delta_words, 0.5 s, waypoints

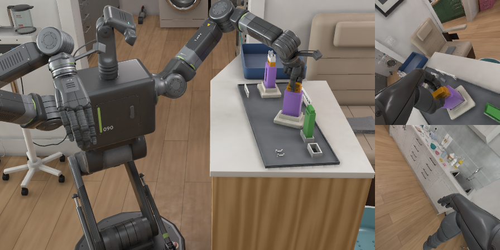R -271 555 900, 0 100 0, 44 0 -90, 96, tips 15 -12 123, 21 106 124, 4 106 125, -13 107 122, -28 104 102. L 378 703 1410, 0 100 0, -51 0 -86, 17, tips 15 -28 124, 24 -60 125, 6 -60 125, -10 -43 56, -22 -42 51. Base. Camera 862, -1 52 85, 100 3 0

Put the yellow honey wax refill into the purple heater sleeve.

R right 0 tipaway 0 L up 1 open 7t500504500i500496500m500496501r500500500l500500500 B500500500
